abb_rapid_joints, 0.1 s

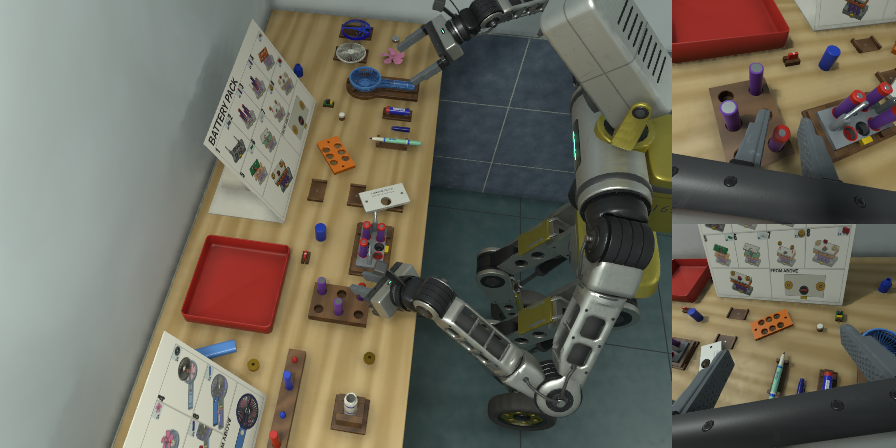R joints -47 87 53 129 -106 43 23, 458 -300 231, 76 30 -57, 37 -93 0, 110. L joints 8 39 -4 118 -129 65 -7, 492 236 86, 68 -39 -62, -50 -87 0, 30. Torso joints 384. Base. Camera 428 859 1224, 10 -55 -83, -99 -17 -1
T_ROB_R: MoveAbsJ [-47.4,87.4,53.4,129.1,-106.2,43.2,22.5], vmax, fine, tool0;
T_ROB_R: g_MoveTo 110.0;
T_ROB_L: MoveAbsJ [7.8,38.8,-4.2,118.4,-129.1,65.0,-7.0], vmax, fine, tool0;
T_ROB_L: g_MoveTo 30.1;
Set_torso [383.8];
Set_base [0.0,0.0,0.0];

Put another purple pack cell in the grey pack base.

T_ROB_L: MoveAbsJ [6.5,38.1,-4.9,117.3,-130.0,62.9,-8.2], vmax, fine, tool0;
Set_base [-0.1,0.0,0.0];
